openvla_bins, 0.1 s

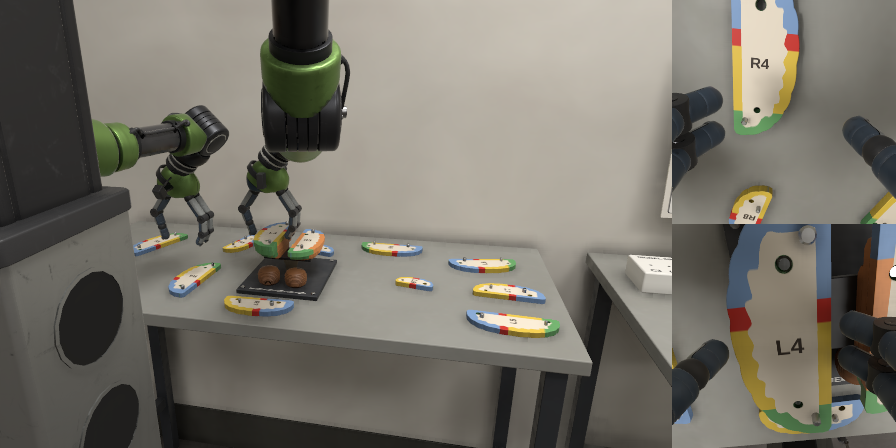R -140 12 1060, 2 95 32, 98 5 -21, 67, tips 0 -43 145, 12 41 147, -12 41 147. L -326 23 1048, 0 95 32, -96 -9 27, 72, tips 0 45 145, 12 -44 146, -12 -44 147. Base. Camera 452, 0 -95 -32

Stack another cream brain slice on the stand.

130 122 124 128 126 127 137 128 128 128 128 128 128 128 128 128 128 128 128 128 128 128 146 128 128 128 128 128 128 128 128 128 128 128 128
